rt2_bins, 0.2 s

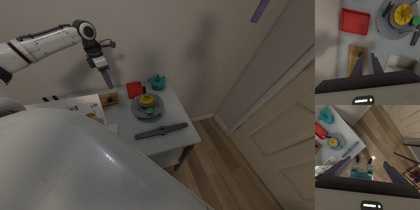R 439 -31 1335, 0 0 -100, 0 -100 0, 128. L 375 542 1000, 3 -1 -100, -33 -94 0, 28. Base. Head 35 48. Camera 135 45 1365, 55 38 -74, 57 -82 0

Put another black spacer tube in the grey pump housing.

0 128 128 128 128 128 128 0 103 160 126 127 125 154 198 128 128 128 128 128
